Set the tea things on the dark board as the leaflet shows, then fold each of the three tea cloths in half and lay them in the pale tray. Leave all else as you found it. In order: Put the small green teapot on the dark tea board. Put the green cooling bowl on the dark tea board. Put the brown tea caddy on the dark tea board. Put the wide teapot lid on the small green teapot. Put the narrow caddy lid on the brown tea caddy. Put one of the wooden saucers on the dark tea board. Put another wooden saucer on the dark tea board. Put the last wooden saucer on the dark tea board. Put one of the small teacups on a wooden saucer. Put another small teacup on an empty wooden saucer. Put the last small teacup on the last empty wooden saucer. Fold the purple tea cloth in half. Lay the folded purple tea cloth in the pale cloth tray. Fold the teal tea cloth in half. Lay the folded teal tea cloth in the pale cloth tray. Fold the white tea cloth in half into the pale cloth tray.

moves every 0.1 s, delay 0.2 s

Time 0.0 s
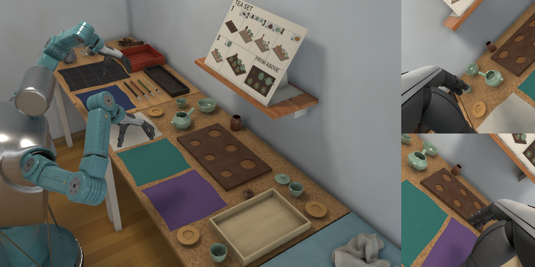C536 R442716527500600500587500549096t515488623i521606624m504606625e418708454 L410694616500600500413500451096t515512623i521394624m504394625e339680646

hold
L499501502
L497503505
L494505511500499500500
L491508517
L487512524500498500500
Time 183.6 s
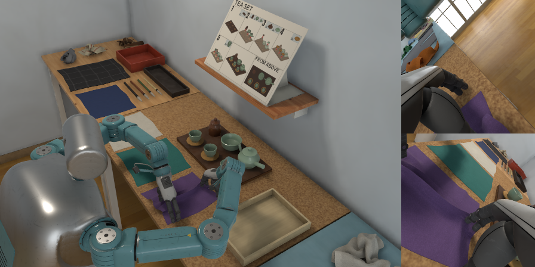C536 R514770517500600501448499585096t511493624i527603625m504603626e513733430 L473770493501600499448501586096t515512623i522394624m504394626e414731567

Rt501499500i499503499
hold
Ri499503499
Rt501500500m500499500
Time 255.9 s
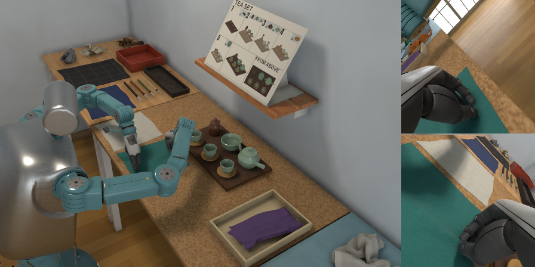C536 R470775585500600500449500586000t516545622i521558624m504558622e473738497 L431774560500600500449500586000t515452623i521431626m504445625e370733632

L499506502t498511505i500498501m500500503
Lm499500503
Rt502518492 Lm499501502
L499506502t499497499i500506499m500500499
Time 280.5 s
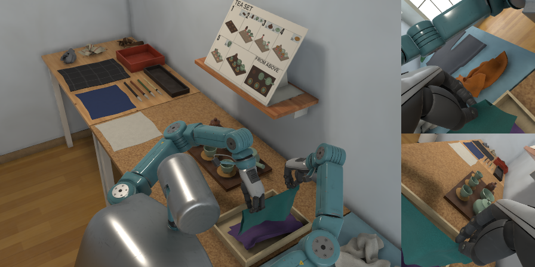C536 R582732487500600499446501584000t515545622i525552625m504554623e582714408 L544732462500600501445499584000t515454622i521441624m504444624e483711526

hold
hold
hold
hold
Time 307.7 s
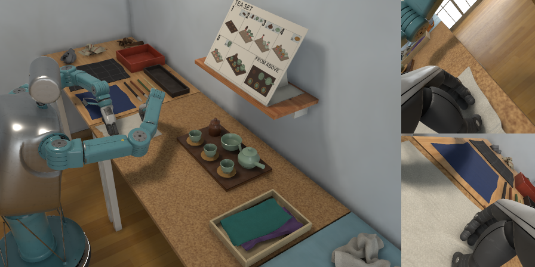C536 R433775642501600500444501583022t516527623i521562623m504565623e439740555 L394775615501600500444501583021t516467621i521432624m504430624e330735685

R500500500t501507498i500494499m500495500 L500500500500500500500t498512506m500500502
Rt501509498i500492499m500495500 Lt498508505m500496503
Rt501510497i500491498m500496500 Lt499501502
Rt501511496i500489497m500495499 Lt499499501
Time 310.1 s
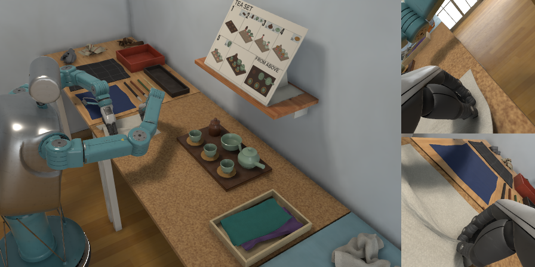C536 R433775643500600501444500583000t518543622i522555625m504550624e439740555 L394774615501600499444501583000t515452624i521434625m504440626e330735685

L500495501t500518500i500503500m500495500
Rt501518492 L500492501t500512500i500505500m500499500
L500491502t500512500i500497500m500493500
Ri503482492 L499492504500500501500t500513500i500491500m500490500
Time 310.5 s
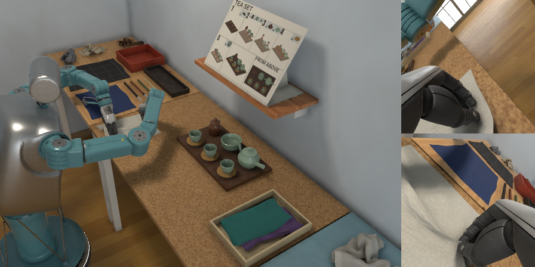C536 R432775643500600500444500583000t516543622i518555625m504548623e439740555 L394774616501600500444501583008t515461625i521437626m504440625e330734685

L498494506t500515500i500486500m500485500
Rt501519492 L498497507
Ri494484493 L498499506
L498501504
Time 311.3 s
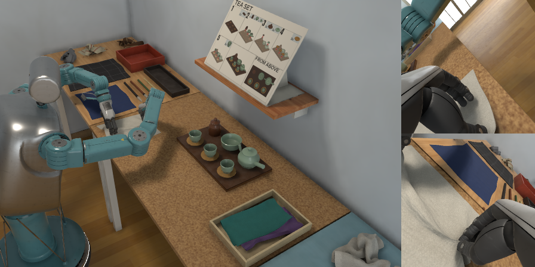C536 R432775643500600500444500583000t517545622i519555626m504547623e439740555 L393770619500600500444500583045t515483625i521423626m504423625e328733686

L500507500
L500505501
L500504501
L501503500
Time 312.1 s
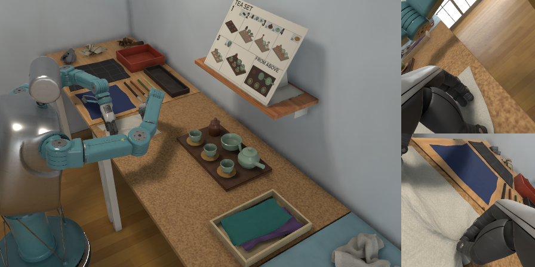C536 R432775643500600500444500583000t518545622i518555626m505547623e439740555 L393774619500600500444500583045t515483625i521423626m504423625e328735686

L500503500
L500504500
L500505501
L500506501i501499500
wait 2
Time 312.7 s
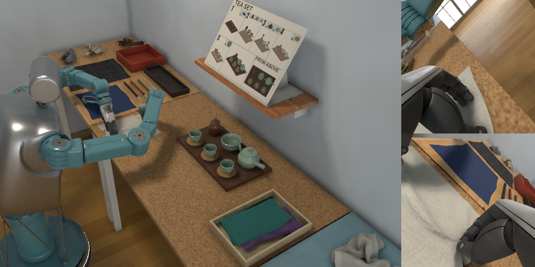C536 R432775643500600500444500583000t518545622i518555626m505547623e439740555 L393774619500600499444501583046t515484624i521424625m504423625e327735686

L500505500t500500501
Li500498500
hold
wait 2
Lt501500500i501498500
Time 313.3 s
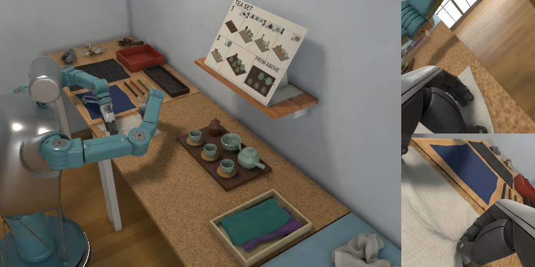C536 R432775643500600500444500583000t518545622i518555626m505547623e439740555 L393774619500600500444500583046t515484624i521423625m504423625e328735686

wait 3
L500505501499500500500t501499501i500498501
Lt500496500i500502500m500504500
Lt500495500i500504500m500505500
L500506500499500500500t500495500i500505500m500505500
Li500505500m500505500
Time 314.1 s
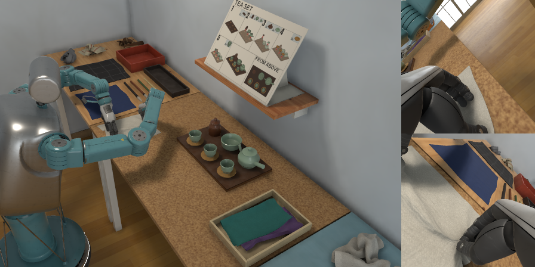C536 R432775643500600500444500583000t518545622i518555626m505547623e439740555 L393774619500600500444500583044t515483625i521423625m504425625e328735686

Lt500499500i500505500m500505500
L500505500i500505500m500505500
Li500505500m500505500
Lt500499500i500506500m500505500
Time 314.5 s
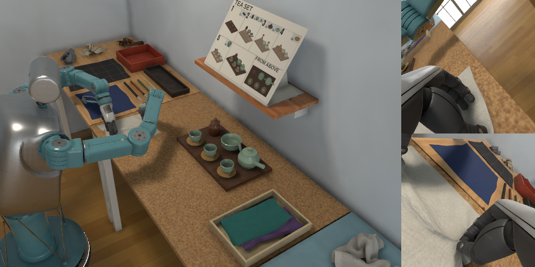C536 R432775643500600500444500583000t518545622i518555626m505547623e439740555 L393774619500600500444501583039t515483625i521428626m504431625e327735686

Li500507500m500505500
Li500502499m500505500
Lm500505500
L499506502m500505500
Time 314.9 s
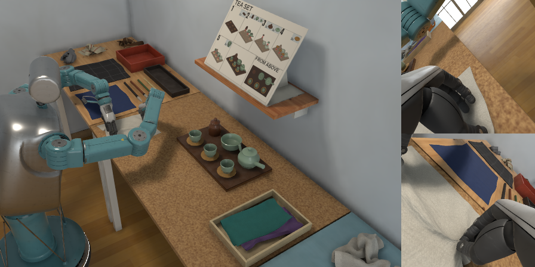C536 R432775643500600500444500583000t518545622i518555626m505547623e439740555 L393774619501600499444501583036t515484625i521429626m504437625e327736687

L500506501m500505500
Li500499500m500505500
Lm500505500
L500505501t500496500m500501500
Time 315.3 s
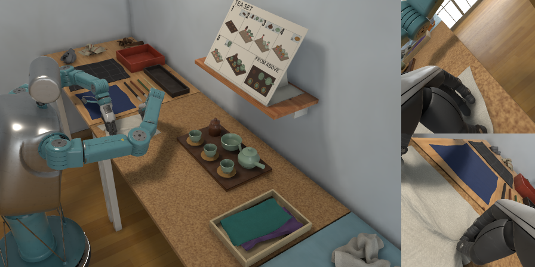C536 R432775643500600500444500583000t518545622i518555626m505547623e439740555 L393774619500600499444501583032t515483624i521431625m504443626e327736687

Lt501485498i499507499m500504498
Lt502475495i499513497m501507496
Lt503469492i499516495m501509495
L501505499i500512496m501508497
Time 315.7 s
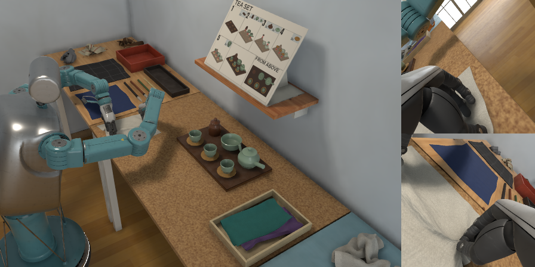C536 R432775643500600500444500583000t518545622i518555626m505546623e439740555 L393774619500600499444501583027t515482624i521433625m504445625e327736687

Lt502484495i500508498m500506499
L500503500i500506499m500506499
L500504500t500489496i500507498m500507498
L500505501t501487495i499508498m500508498
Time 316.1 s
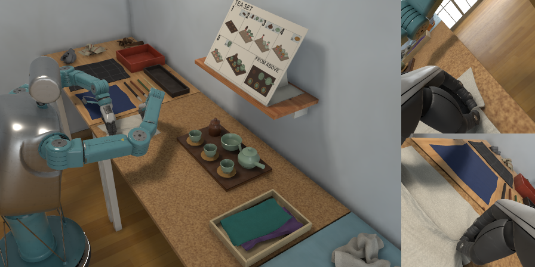C536 R432775643500600500444500583000t518545622i518555626m505546623e439740555 L393775619501600499444501583000t517461620i521445622m505452623e327736687

Lt501486495i499509498m500508498
Lt501485495i499509497m501508498
Lt501484494i500510496m502508497
Lt501483494i500511496
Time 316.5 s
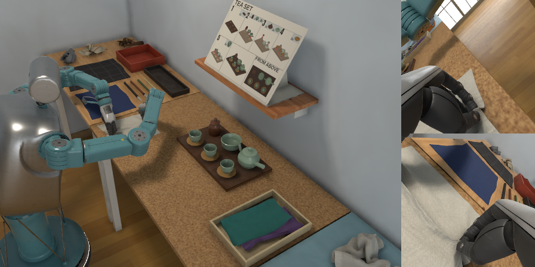C536 R432775643500600501444500583000t518545622i518555626m505547623e439740555 L393775619501600499444502583000t517461621i520446623m503455623e327736687

hold
Lt501482493m502506497
Li499512495
hold
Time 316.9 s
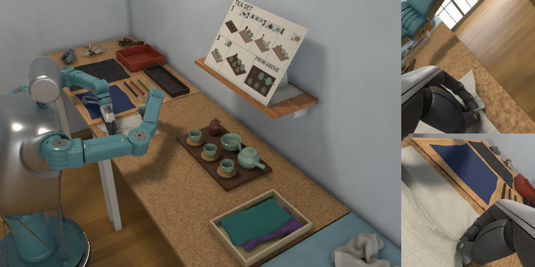C536 R432775643500600501444500583000t518545622i518555626m505546623e439740555 L393775619501600499444502583000t517461622i521447623m503455624e327736687

hold
R502503500 L499506501
R502502500 L499504501
R501499500 L499501501m500507496
R501496500 L499498501
R501491500i502481492 L499493501
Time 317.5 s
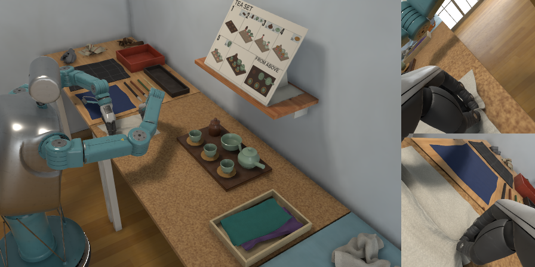C536 R433775643500600500444500583000t518545622i518555626m505547623e439740556 L393775619501600499444502583000t517461622i521447624m505455624e327736687

R500487500 L500488500t501481492
R500484500 L500485500
R500483500 L500483500
R500481500t499519491 L500481500
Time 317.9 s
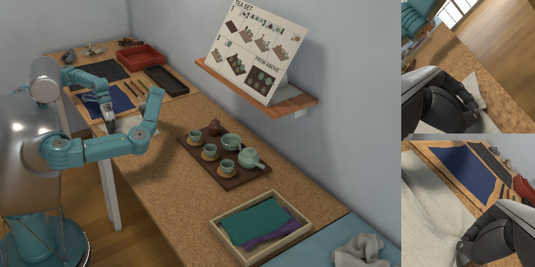C536 R433771643500600500444500583000t519544622i516556626m505545623e439739556 L393772619500600499444501583000t517461622i521447624m504455624e327735687

R500480500 L501479500
R500480500 L500479501
R499480500 L500479501
R499479500 L500480500
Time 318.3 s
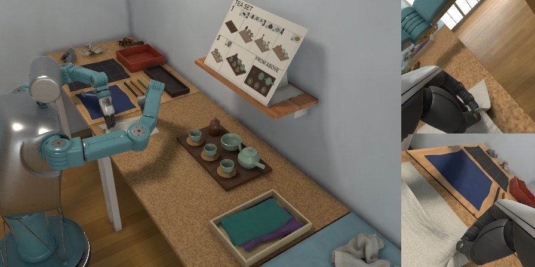C536 R433763643500600500444500583000t519545622i517556626m505545623e439734557 L393764619500600499444501583000t517461622i521447624m504455624e328731686

R500479500 L501480499e503486498
R500479500 L501480500
R500480500 L500479500501501501500
R500480500e497486502 L500479500
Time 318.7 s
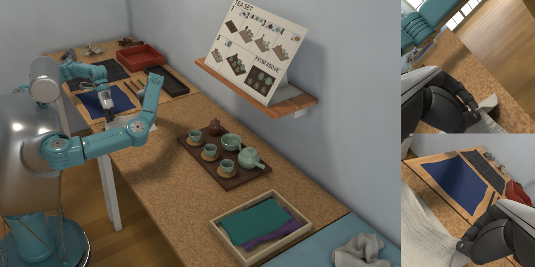C536 R433754642500600500444500583000t519545622i517556626m505545623e438730558 L393755619500600499444501583000t517461622i521447624m504455624e329726686

R500480500e497484502 L501479500
R500479500 L500480500
R500480500 L500480501
R500480500 L500480500
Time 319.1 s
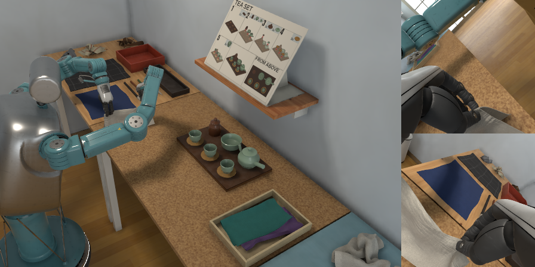C536 R433747642500600500444500583000t519545622i517556626m505545623e437724560 L393747619500600500445500583000t517461622i521447624m504455624e331721684

R499482500 L501481500
R500484500 L501484500
R500487500 L500487500
R500489500 L500489500
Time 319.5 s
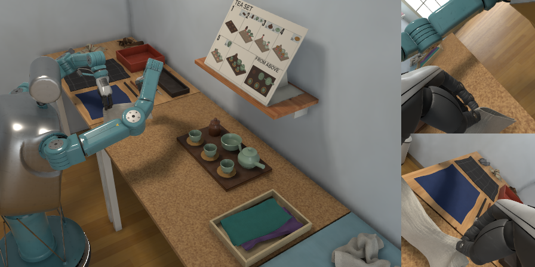C536 R432737642500600500444500583000t519545622i517556626m505545623e435719561 L393738619500600500445500583000t517461622i521447624m504455624e332717683

R500491500 L500492500
R500494500 L500495500
R500497500 L500497500
hold
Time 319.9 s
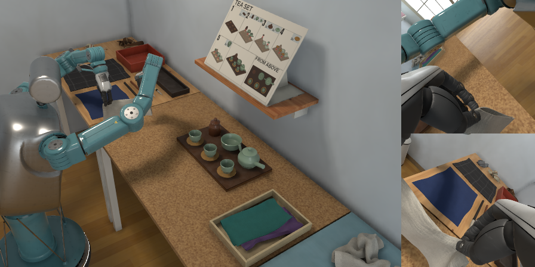C536 R432732642500600500444500583000t519545622i517556626m505545623e434716563 L393733619500600500445500583000t517461622i521447624m504455624e332714682

hold
hold
hold
hold
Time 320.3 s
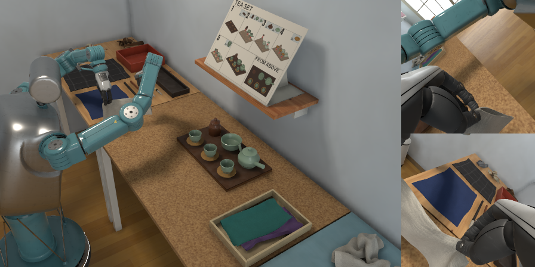C536 R432732642500600500444500583000t519545622i517556626m505545623e434715563 L393732619500600500445500583000t517461622i521447624m504455624e333714682

hold
hold
hold
hold
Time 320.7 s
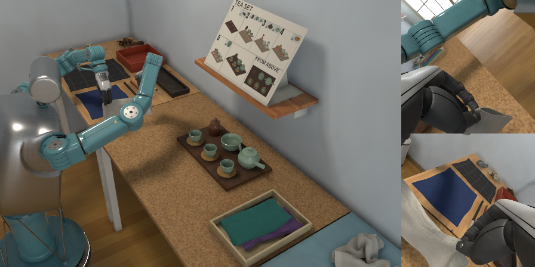C536 R432732642500600500444500583000t519545622i517556626m505545623e434715563 L393732619500600500445500583000t517461622i521447624m504455624e333714682

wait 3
L500499500
R501499500 L499498500
R502498501 L498497499
R502498501 L498497498
R502498502 L498497498
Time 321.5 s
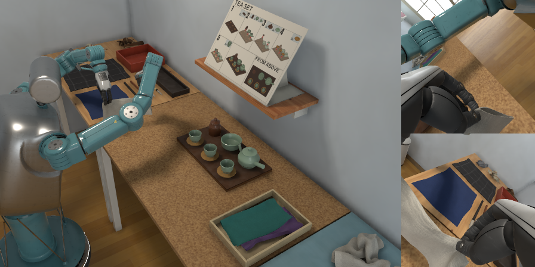C536 R433731642500600500444500583000t519545622i517556626m505545623e433715563 L393732619500600500445500583000t517461622i521447624m504455624e333714682

R502498502 L498497498
R501498501 L498497499
R501499500 L498498499
hold
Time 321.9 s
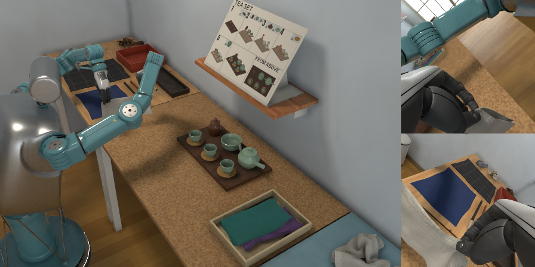C536 R433731643500600500444500583000t519545622i517556626m505545623e432714564 L392731618500600500445500583000t517461622i521447624m504455624e332713682

R501500501
hold
hold
hold
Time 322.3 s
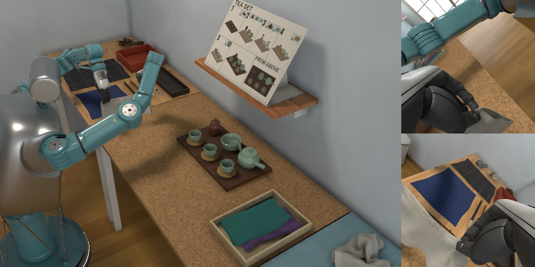C536 R434730643500600500444500583000t519545622i517556626m505545623e432714564 L392730618500600500445500583000t517461622i521447624m504455624e332713682

hold
hold
hold
hold
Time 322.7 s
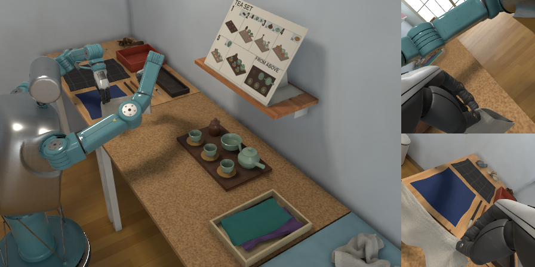C536 R434730643500600500444500583000t519545622i517556626m505545623e432713565 L392730618500600500445500583000t517461622i521447624m504455624e332713682

hold
hold
hold
hold
B500498500
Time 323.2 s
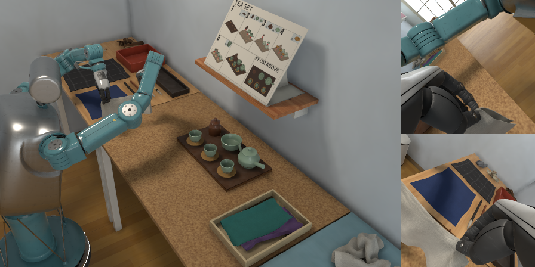C536 R434730643500600500444500583000t519545622i517556626m505545623e432713565 L392730618500600500445500583000t517461622i521447624m504455624e332713682

B499493500
B499486501
B498479501
B498472501
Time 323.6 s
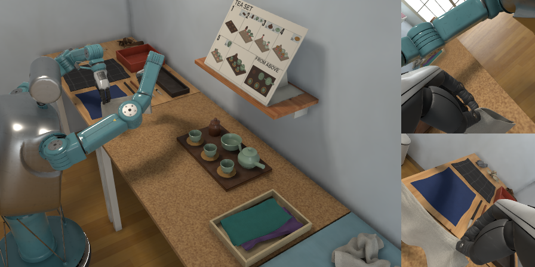C536 R434730643500600500444500583000t519545622i517556626m505545623e433713564 L392730617500600500445500583000t517461622i521447624m504455624e333713681

B497465501
B497459502
B497454502
B496449502
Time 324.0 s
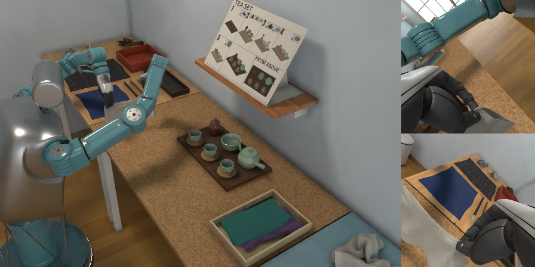C536 R440730633500600500444500583000t519545622i517556626m505545623e439713554 L399730608500600500445500583000t517461622i521447624m504455624e339713671

B495444502
B495440503
B495436503
B495433503
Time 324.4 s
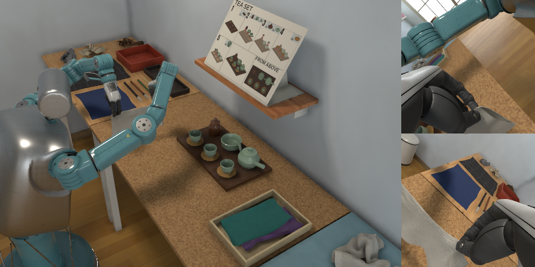C536 R452730616500600500443500582000t519545622i517556626m505545623e451713537 L410730590500600500444500583000t517460622i521447624m504455624e350713653

B495431502
B495429502
B495428503
B494428503
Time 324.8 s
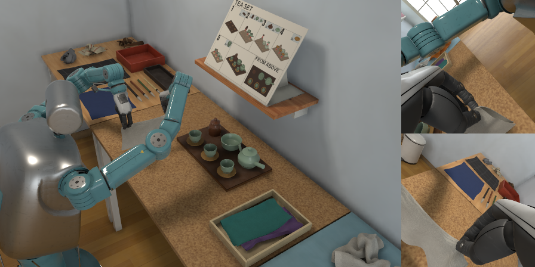C536 R468730593500600500442500582000t519545622i517556626m505545623e467713514 L426730567500600500443500582000t517460622i521447624m504455624e366713629

B494429503
B494430503
B495432503
B495434503
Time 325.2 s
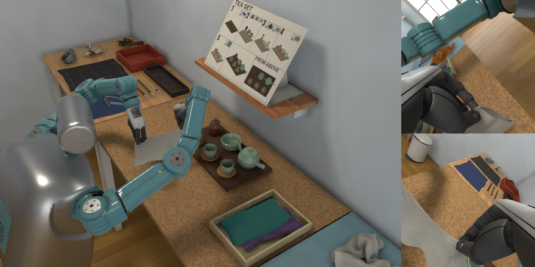C536 R485730568500600500442500581000t519545622i517556626m505545623e485713489 L443730541500600500443500582000t517460622i521447624m504455624e382713604

R500500500 B495438503
B496441502
B496446502
B496450502
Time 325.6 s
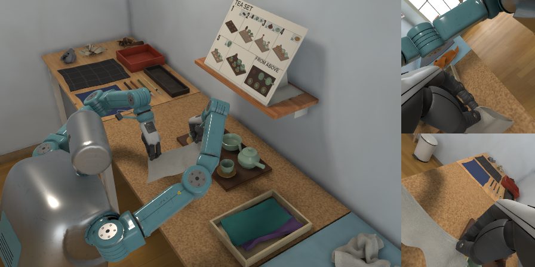C536 R501730545500600500441500581000t519545622i517556626m505545623e502714466 L460730518500600500442500581000t517460622i521447624m504455624e398713580

B496456502
B497462501
B498468501
B498474501
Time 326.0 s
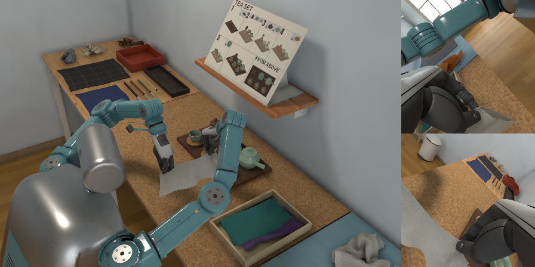C536 R513730528500600500441500580000t519545622i517556626m505545623e514714449 L472730501500600500441500581000t517460622i521447624m504455624e410713562

B498481501
B499488501
B500495500
B503494500
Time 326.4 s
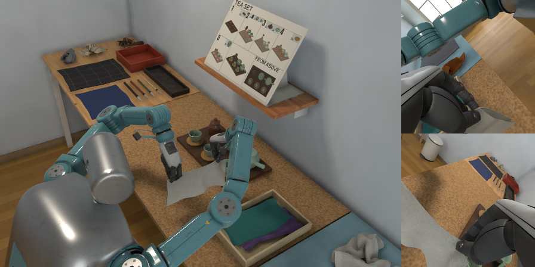C536 R520730518500600500440500580000t519545622i517556626m505545623e521714440 L479730492500600500441500581000t517460622i521447624m504455624e416713553

B508485500
B515473501
B521462501
B525453501
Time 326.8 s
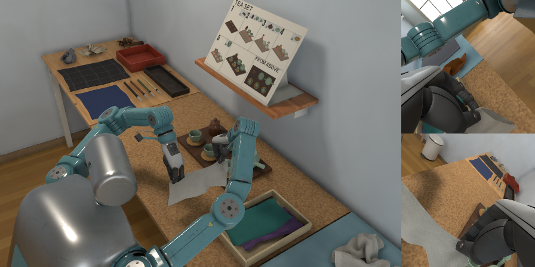C536 R522730517501600500440501580000t519545622i517556626m505545623e525714438 L482730490500600500441500581000t517460622i521447624m504455624e420713551

B528448501
B530445501
B530446502
B528449502
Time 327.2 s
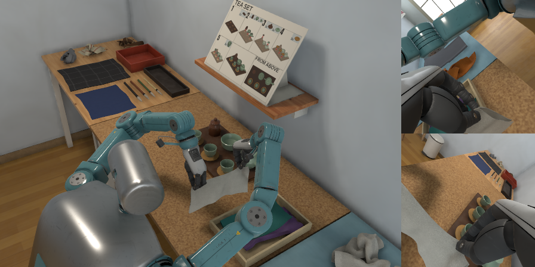C536 R543730509500600500440500580000t519545622i517556626m505545623e545714431 L502730482500600500441500581000t517460622i521447624m504455624e440713543

B525454501
B521462501
B515472501
B509484500
